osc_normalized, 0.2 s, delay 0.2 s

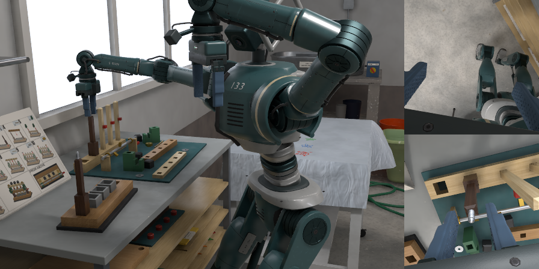R 455 -602 218, -1 1 -100, -59 -81 0, 36. L 299 297 419, 0 0 -100, 0 -100 0, 110. Base. Camera 661 1271 613, -32 -91 -26, -94 34 -2

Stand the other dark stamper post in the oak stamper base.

[0.000, -0.002, -0.093, 0.000, 0.000, 0.000, 0.34, 0.000, 0.000, 0.000, 0.000, 0.000, 0.000, -1.00, 0.000, 0.000, 0.000]
